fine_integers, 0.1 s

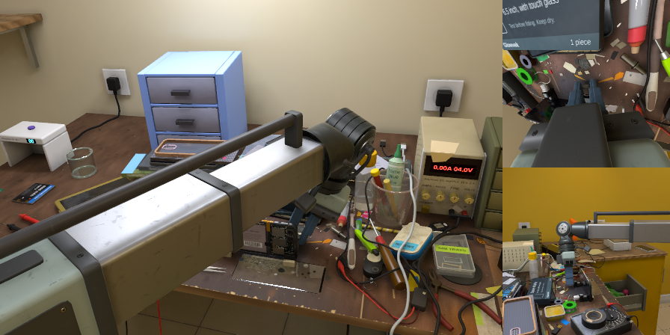R 332 700 23, -37 1 -93, 93 -2 -37, 16. Camera 464 88 512, -29 83 -49, 95 29 -6
33155,69956,2300,-20361,-19885,3811,1578

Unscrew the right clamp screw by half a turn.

33175,69952,2193,-20250,-19782,3914,3078
